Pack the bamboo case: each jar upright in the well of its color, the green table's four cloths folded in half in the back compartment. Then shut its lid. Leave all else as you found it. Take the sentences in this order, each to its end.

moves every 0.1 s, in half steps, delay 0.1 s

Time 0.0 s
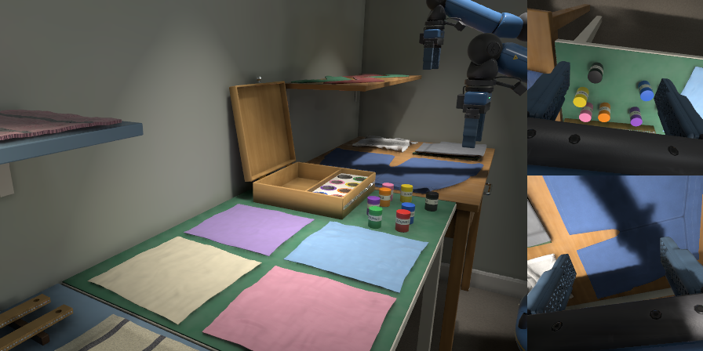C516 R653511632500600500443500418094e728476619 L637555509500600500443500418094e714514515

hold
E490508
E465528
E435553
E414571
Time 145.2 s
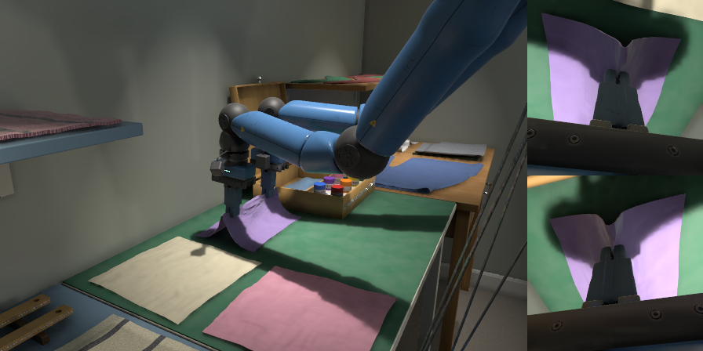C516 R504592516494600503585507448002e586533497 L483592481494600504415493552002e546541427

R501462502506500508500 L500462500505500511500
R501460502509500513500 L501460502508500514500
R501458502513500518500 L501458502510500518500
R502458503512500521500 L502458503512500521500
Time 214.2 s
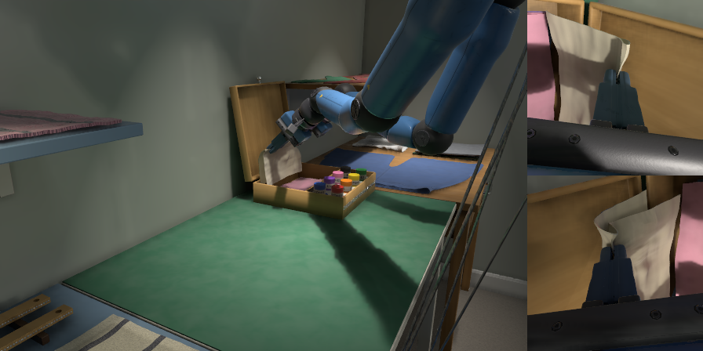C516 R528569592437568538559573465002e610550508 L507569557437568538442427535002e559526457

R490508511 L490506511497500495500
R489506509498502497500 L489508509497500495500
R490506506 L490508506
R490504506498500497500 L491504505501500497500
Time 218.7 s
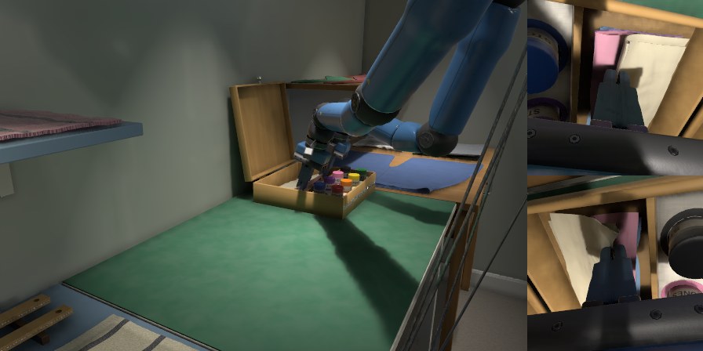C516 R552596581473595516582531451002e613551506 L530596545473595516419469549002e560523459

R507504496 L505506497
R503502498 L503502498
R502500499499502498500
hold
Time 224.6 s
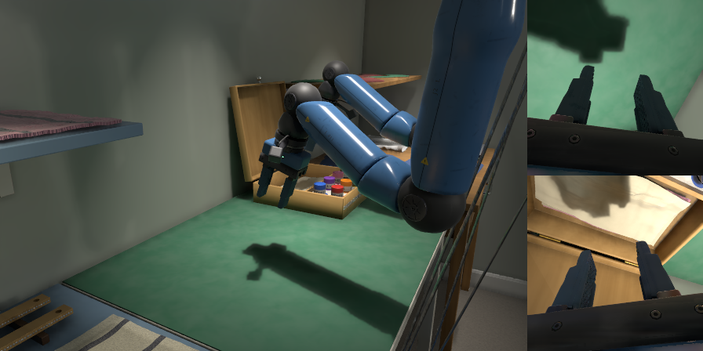C516 R535567559469593517494516401046e606550503 L506578463474595516419469549046e567555398

R487488487490532506500 L480500437
R487490487490532506500 L480502437
R487490487491532508500 L481502434
R487488487491530508500 L482500436
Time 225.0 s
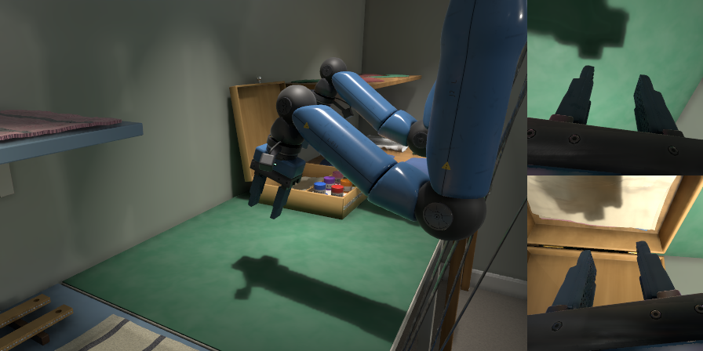C516 R532564557468593518469508405046e605550503 L502578449474595516419469549046e571555392

R490490487491526505500 L484500444
R492492491493522504500 L486500454
R494494494495516503500 L489500467
R496496498497510502500 L493500481
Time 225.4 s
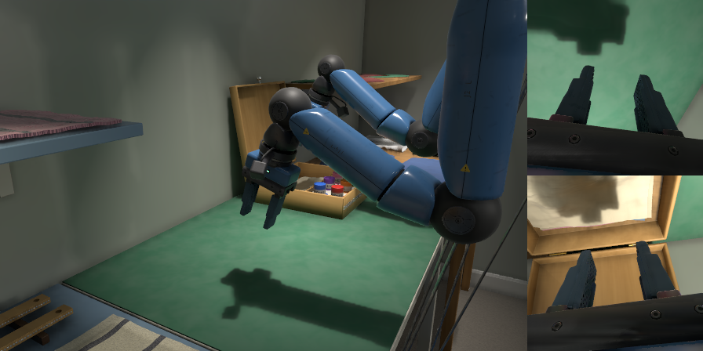C516 R530562554468593519452501412046e604550502 L498578437473595516419469549046e575555389

R497498499 L498500492
hold
hold
B499500500
B493496500
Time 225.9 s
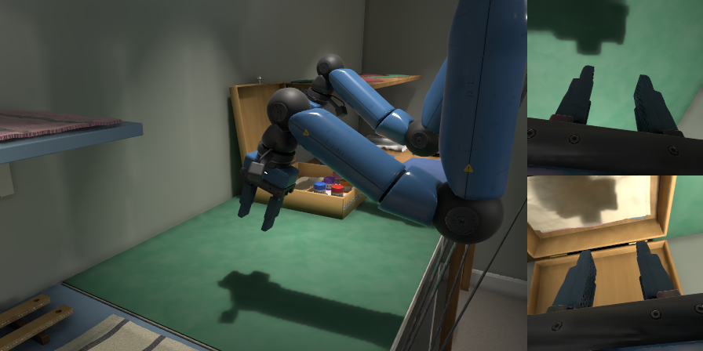C516 R530562554468593519449500414046e603549502 L498578436473595516419469549046e576555389

B481489500
B469482500
B463479500
R513494499 B463480499
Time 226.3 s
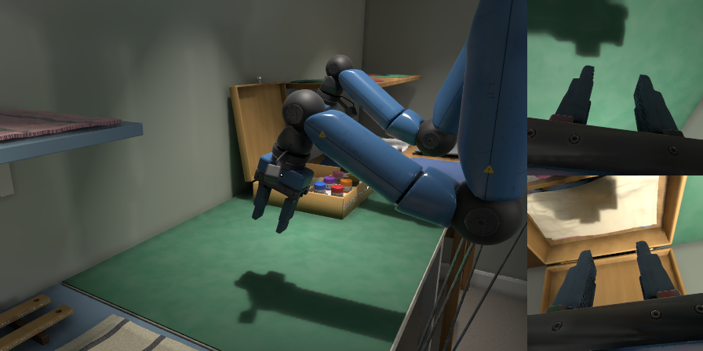C516 R539563554468593519449500414046e611549502 L507579436474595516418469549046e584555389

B471484499
B483491500
hold
hold
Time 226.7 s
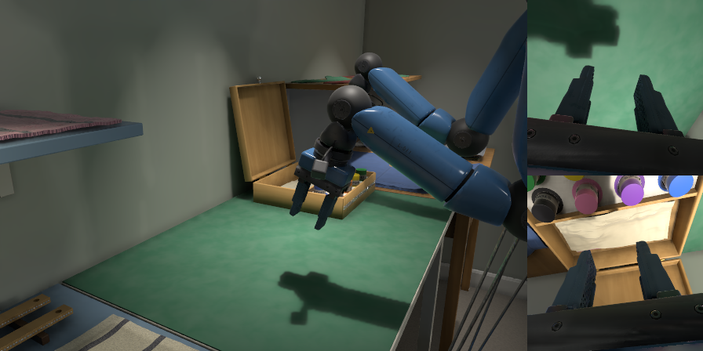C516 R555561553467593519449499414046e627549501 L523577435473595516419468549046e600555388

hold
hold
hold
hold
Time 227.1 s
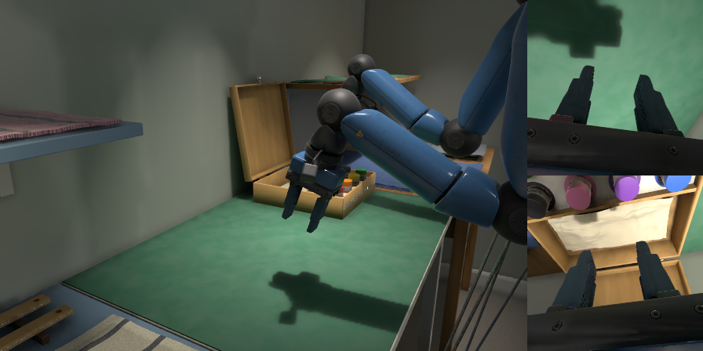C516 R552562553468593519449500414046e626549501 L520579435474595516418469549046e599555388

hold
hold
hold
hold
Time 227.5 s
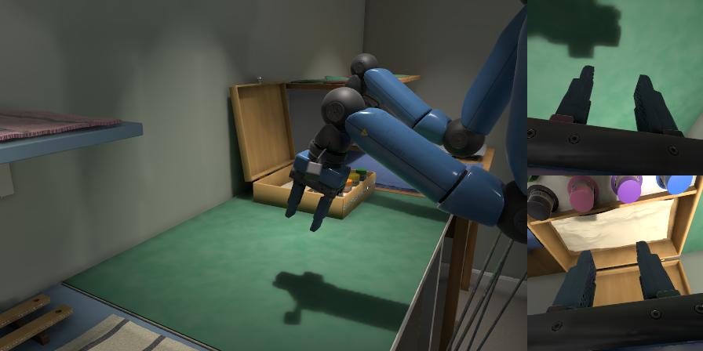C516 R553562553468593519449500414046e626549501 L521578435473595516419469549046e599555388

R498492504501500502500
R493482507502500503500
R481470511503500505500
R471458518504500507500
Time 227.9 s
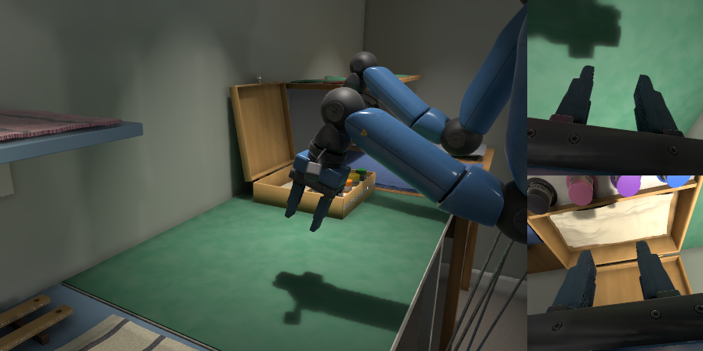C516 R551560554466592520449500414046e625549502 L521578435473595516419469549046e599555388

R462448523505500509500
R457442526506500510500
R457438526506500510500
R458436528506500510500
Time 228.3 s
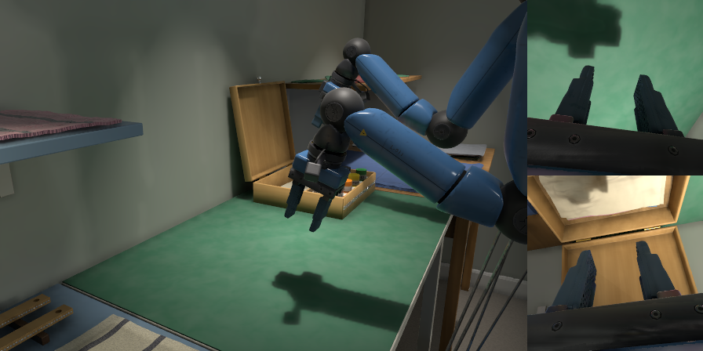C516 R543548559460589523449500414046e618545507 L520578435473595516419469549046e599555388

R457436529506500510500
R456436527507500512500
R457436526507500512500
R457438526506502510500
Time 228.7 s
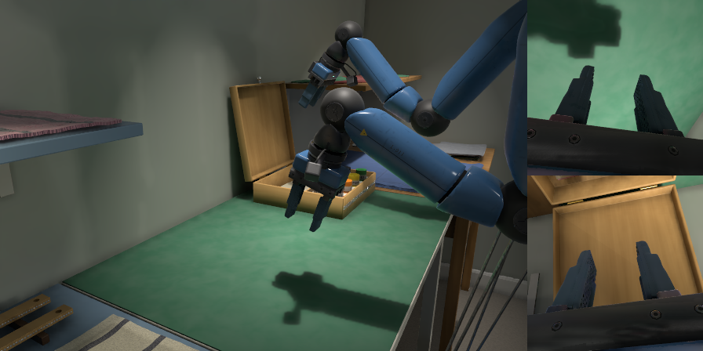C516 R533534565453584528449500414046e610539513 L521578435473595516419469549046e599555388

R457438526506502510500
R458440528507500512500
R460446527506500510500
R461456524505500509500
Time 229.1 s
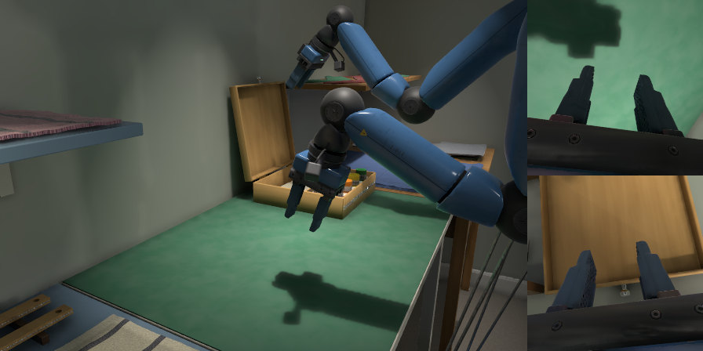C516 R524520572447578532449500414046e602531518 L521578435473595516419469549046e599555388

R461468524504500507500
R462478523503500505500
R464482522503500505500
R464484522503500505500
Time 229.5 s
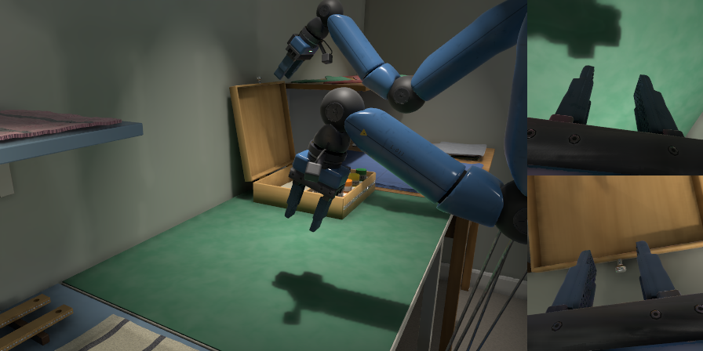C516 R515514577443575534448500414046e596524522 L521578435473595516419469549046e599555388

R466486521503500505500
R465488519503500505500
R468488517503500505500
R474490516
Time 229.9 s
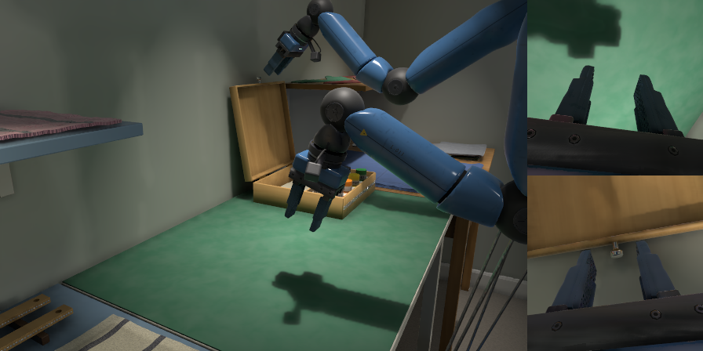C516 R507511581441572536448500414046e593519524 L521578435473595516419469549046e599555388

R483492510501500502500
R490494506
hold
hold
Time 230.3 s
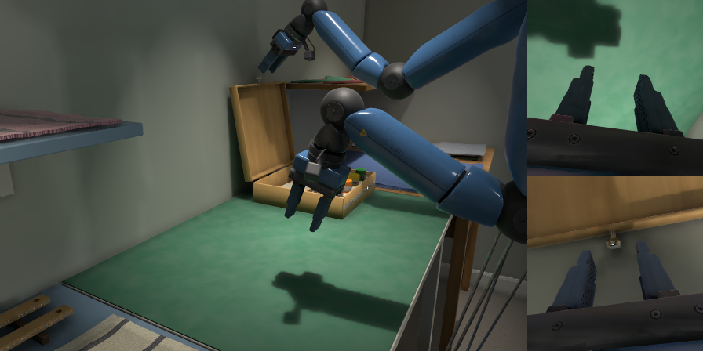C516 R503510584440571536448500414046e591516526 L521578435473595516419469549046e599555388

hold
hold
hold
R502500499
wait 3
R498502501
R493508504501500502496
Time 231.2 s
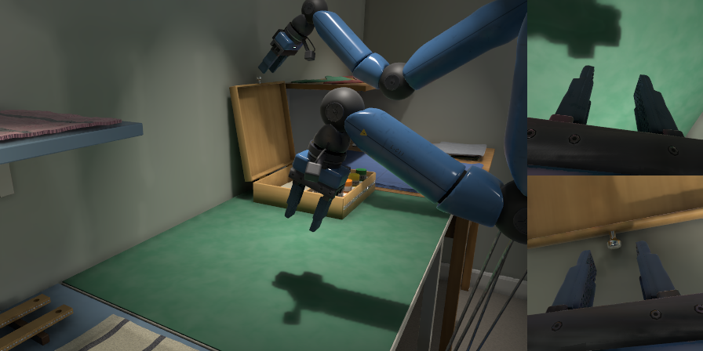C516 R504510584440571536448500414046e591516525 L521578435473595516419469549046e599555388

R488512507
R486516508500500500494
R486518511
R486518511500500500497
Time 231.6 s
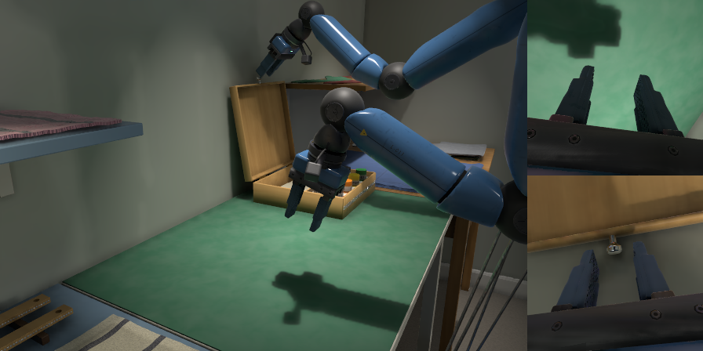C516 R501513585440571536448500414040e591516526 L521578435473595516419469549046e599555388

R485516509
R486516508
R490514506
R493510504
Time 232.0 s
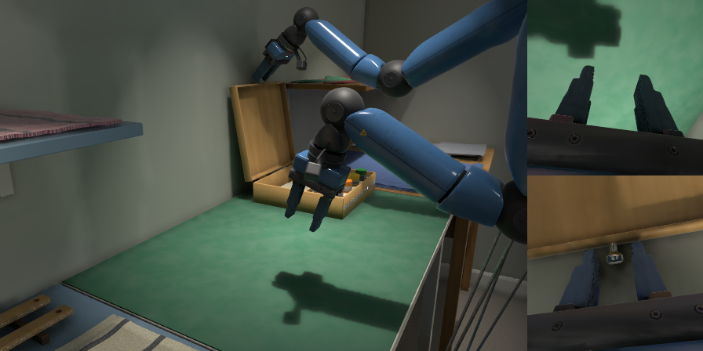C516 R498517588440571536448500414037e590515526 L521578435473595516419469549046e599555388

R495504503
hold
hold
R502500499500500500496
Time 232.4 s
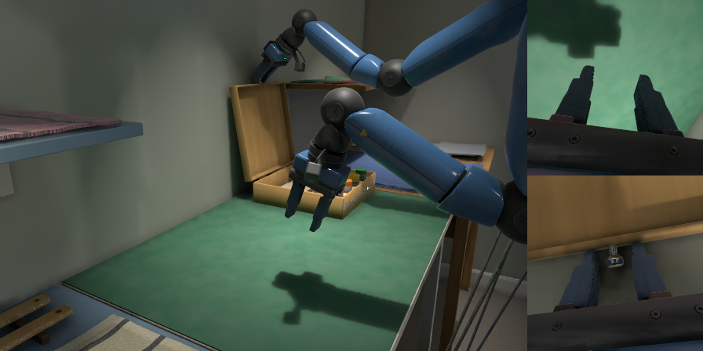C516 R497518588440571536448500414037e590514526 L521578435473595516419469549046e599555388

hold
hold
hold
R500502500500500500496
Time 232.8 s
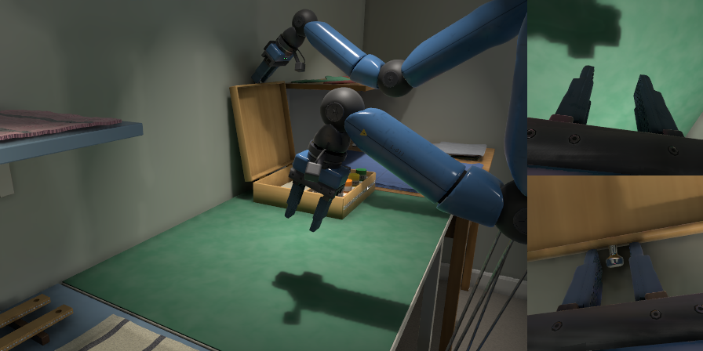C516 R497518588440571536448500414033e590514526 L521578435473595516419469549046e599555388

hold
R500502500500500500496
hold
R500502500500500500496
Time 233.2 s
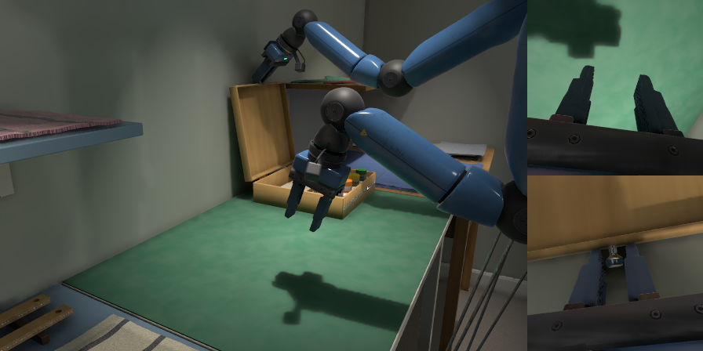C516 R497518588439571537448500414025e590515526 L521578435473595516419469549046e599555388

hold
R500502500499500498496
hold
R500502500500500500496
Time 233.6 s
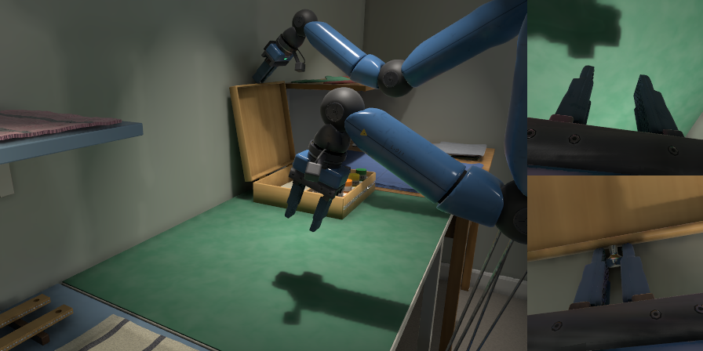C516 R497518588440571536448500414018e590514526 L521578435473595516419469549046e599555388

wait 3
R503502498499498498500
R509500495
R514500492
R519498489
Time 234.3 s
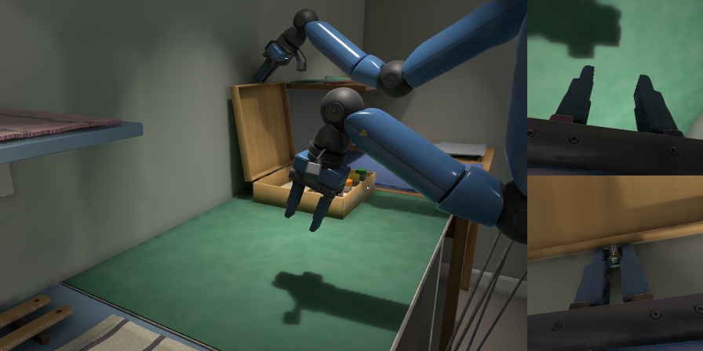C516 R498517587439571536449500414018e590515526 L521578435473595516419469549046e599555388

R524498485
R527498483
R529498482
R529498482
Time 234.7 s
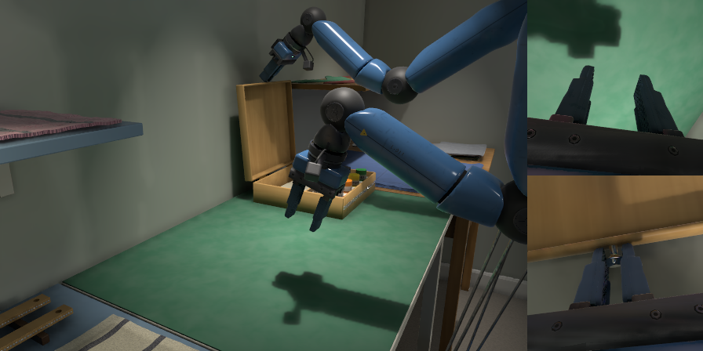C516 R503516584439571536449500414018e593519525 L521578435473595516419469549046e599555388

R529500482
R527500483
R527500483
R529502482
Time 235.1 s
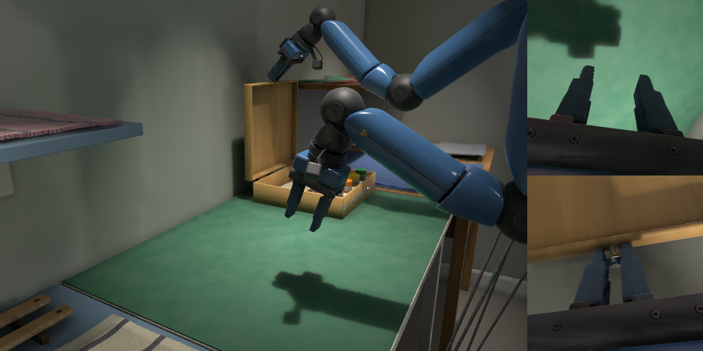C516 R510516580439571536449500414018e596523523 L521578435473595516419469549046e599555388

R529502482
R529502482
R527504483
R527504483
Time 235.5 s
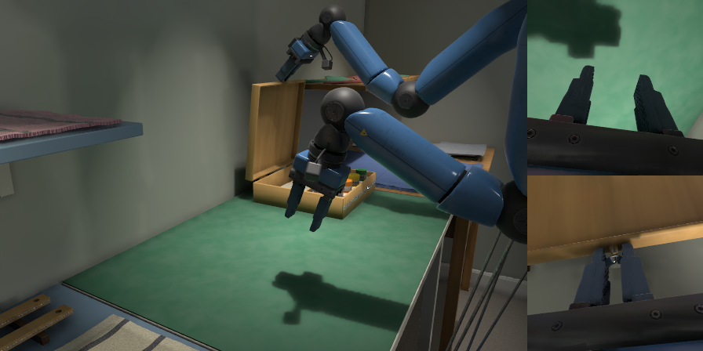C516 R516516577439571536449500414018e599528521 L521578435473595516419469549046e599555388

R529504482
R527506483
R527506483
R527506483
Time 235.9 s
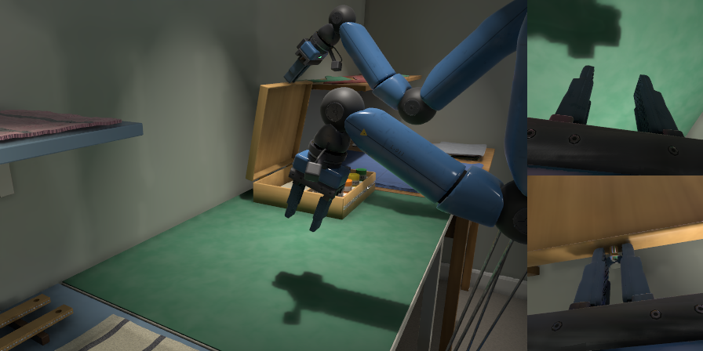C516 R522517573439571536449500414018e603532519 L521578435473595516419469549046e599555388

R527506483
R527508483
R527508483
R526508484
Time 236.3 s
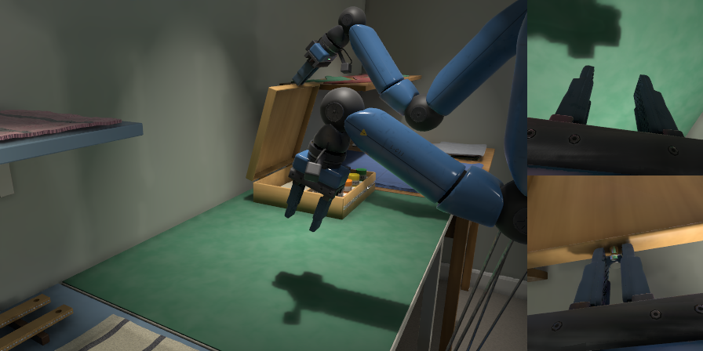C516 R528519569439571536449500414018e607536516 L521578435473595516419469549046e599555388

R522508486
R519506489
R514506492
R509504495
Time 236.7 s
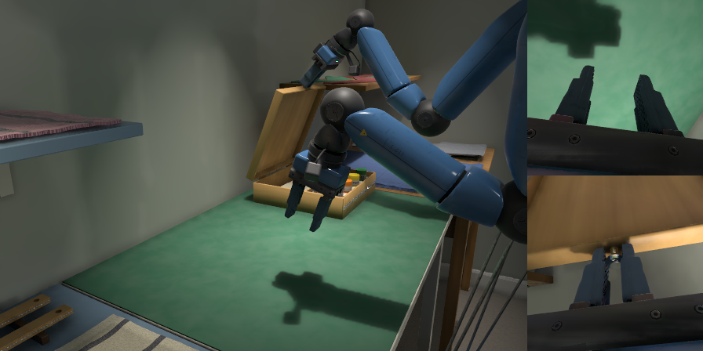C516 R533520566439571536449500414018e610539514 L521578435473595516419469549046e599555388

R505502497
R502500499
hold
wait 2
R505500497500502500500
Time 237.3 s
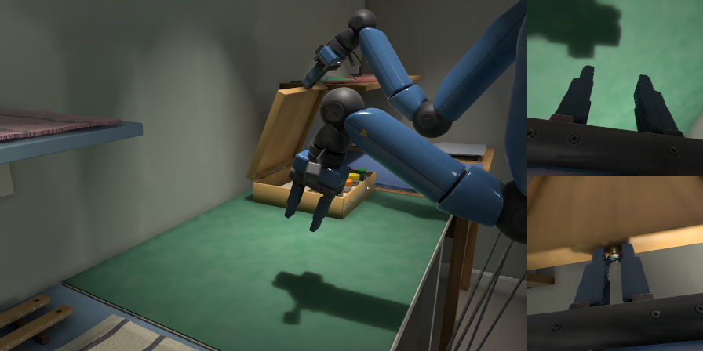C516 R534521566440571536449500414018e611539513 L521578435473595516419469549046e599555388

R510504494
R515506491
R520508487
R526512484
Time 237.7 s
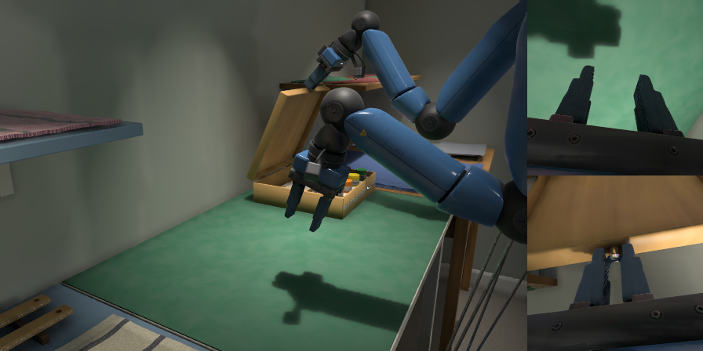C516 R537522564440571536448500414018e613541512 L521578435473595516419469549046e599555388

R529514482
R531516481
R529516482
R529518482
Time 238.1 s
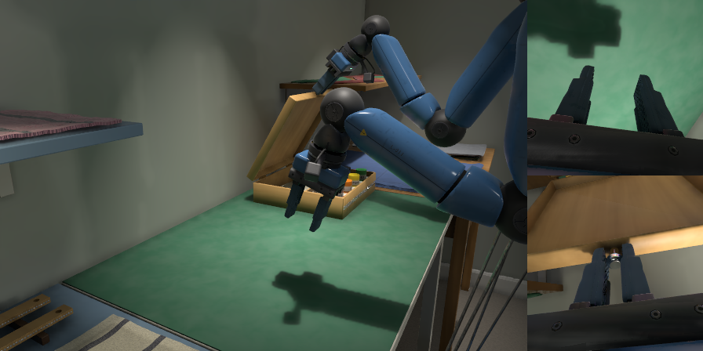C516 R542525561440571536448500414018e618545508 L521578435473595516419469549046e599555388

R529518482
R529520482
R527520483
R527520483
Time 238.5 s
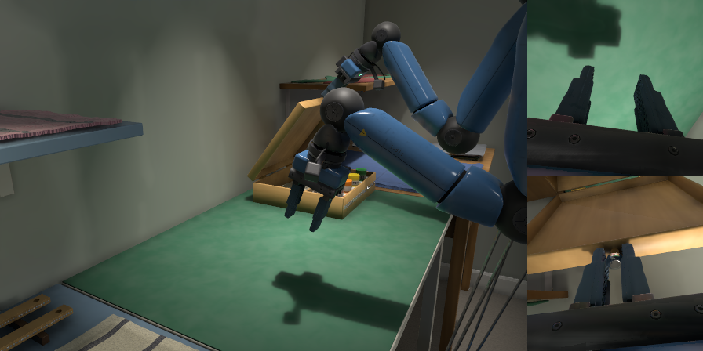C516 R549530557440571536448500414018e624548504 L521578435473595516419469549046e599555388

R527522483
R527522483
R527524483
R526524484
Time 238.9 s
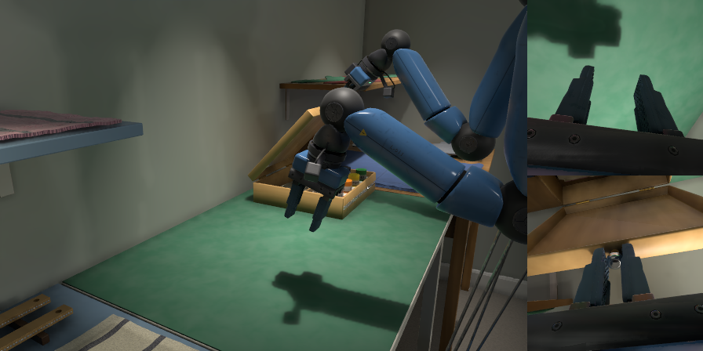C516 R555535553440571536448500414018e632551498 L520578435473595516419469549046e599555388

R526524484
R524526485
R524526485
R524526485
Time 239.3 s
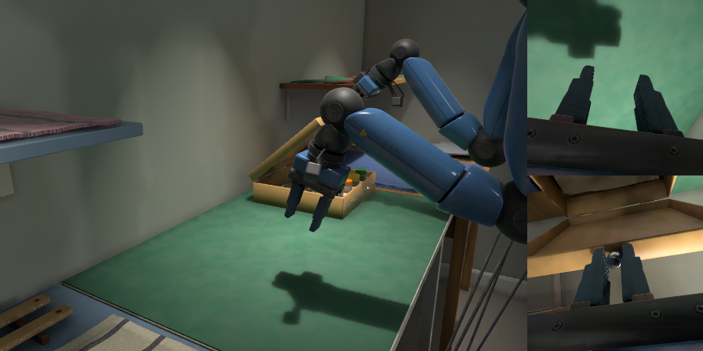C516 R560541550440571536448500414018e639554492 L521578435473595516419469549046e599555388

R522526486
R522528486
R522530486
R522530486
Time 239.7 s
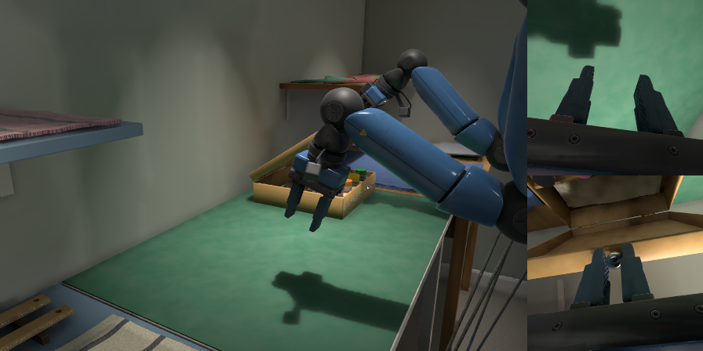C516 R565548547440571536448500414018e647555486 L521578435473595516419469549046e599555388

R519530486
R518530487
R518530487
R518532487
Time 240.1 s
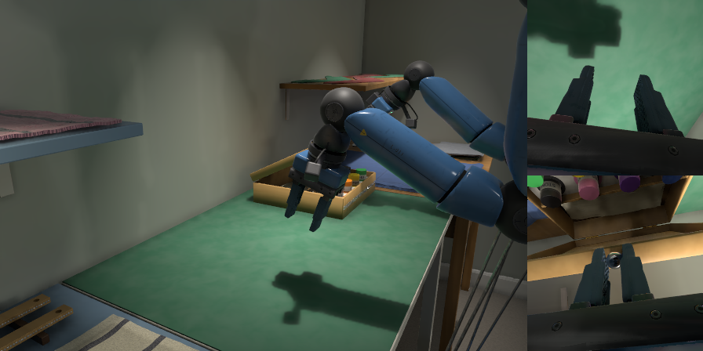C516 R569555545440571536448500414018e655555480 L521578435473595516419469549046e599555388

R516532488
R516532488
R516534488
R514534489
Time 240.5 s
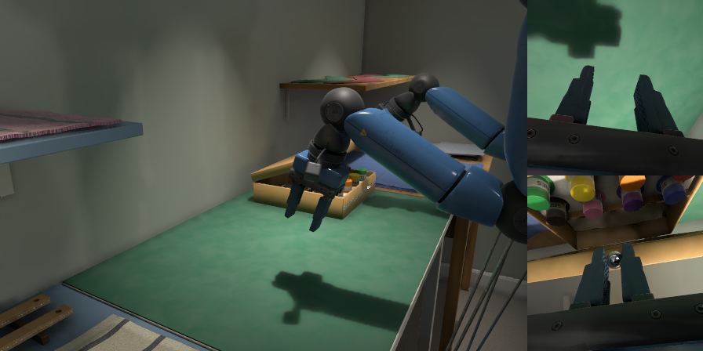C516 R572563543440571537448500414018e661554474 L521578435473595516419469549046e599555388

R514534489
R513534490
R513534490
R511536491
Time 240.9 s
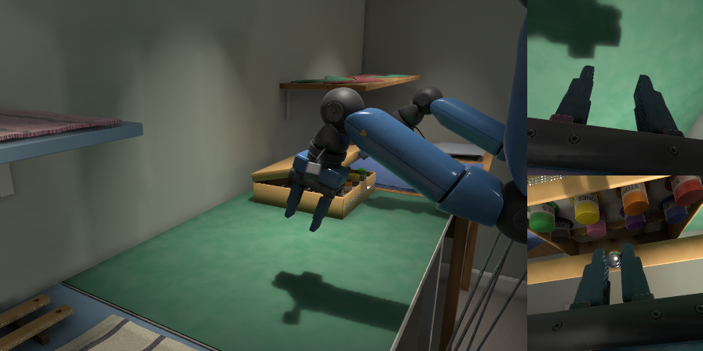C516 R574571542440571537448500414018e666553469 L521578435473595516419469549046e599555388

R511536491
R509530492
R507524493
R506518494
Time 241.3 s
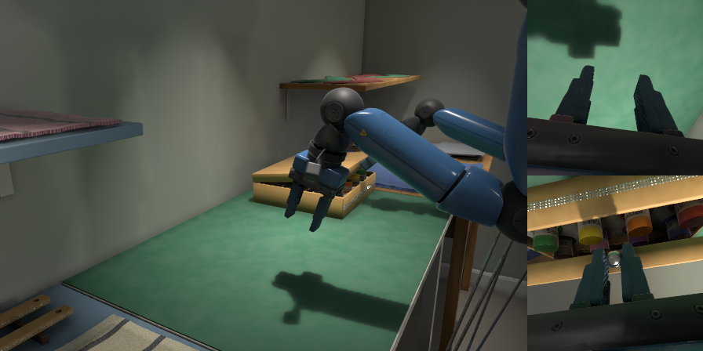C516 R576578541440571537448500414018e669552466 L520578435473595516419469549046e599555388

R504512495
R504506495
hold
hold
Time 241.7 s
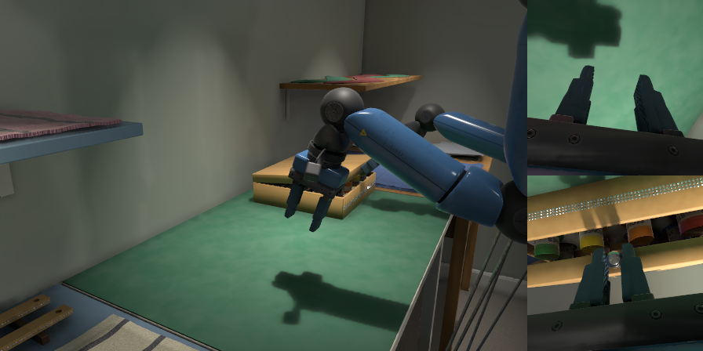C516 R576581540440571537448500414018e670552465 L520578435473595516419469549046e599555388

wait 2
R502500496
R504502495
R504504495
R504506495
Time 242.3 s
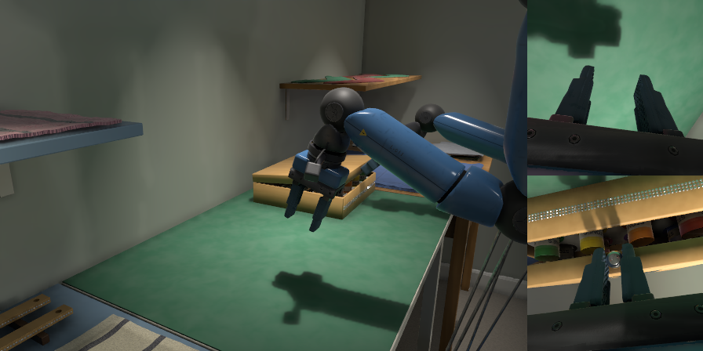C516 R576581540440571537448500414018e670552465 L520578435473595516419469549046e599555388

R504506495
R504508495
R504508495
R504508495
